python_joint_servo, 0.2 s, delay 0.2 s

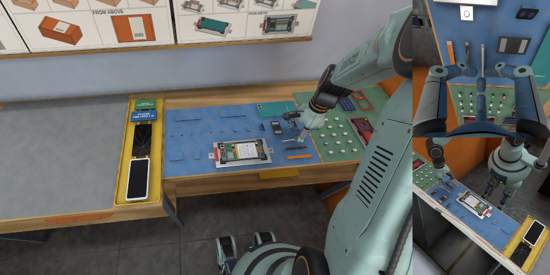R joints 24 26 110 9 38 -3, 402 -177 880, -1 4 -100, 89 -46 -3, 15, tips 0 -16 133, 13 8 133, -13 8 133. Torso joints 254. Base. Camera 42 203 1488, 53 -6 -85, -10 -99 0
arm.servo_j([0.416, 0.448, 1.922, 0.156, 0.662, -0.061])
arm.gripper.move(0.015)
arm.move_thumb(0.000, -0.016, 0.133)
arm.move_index(0.013, 0.008, 0.133)
arm.move_middle(-0.013, 0.008, 0.133)
torso.move(0.254)
base.move(0.000, 0.000, 0.000)

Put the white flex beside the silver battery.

arm.servo_j([0.462, 0.477, 1.869, 0.158, 0.691, -0.115])
arm.move_index(0.014, 0.008, 0.133)
arm.move_middle(-0.014, 0.008, 0.133)
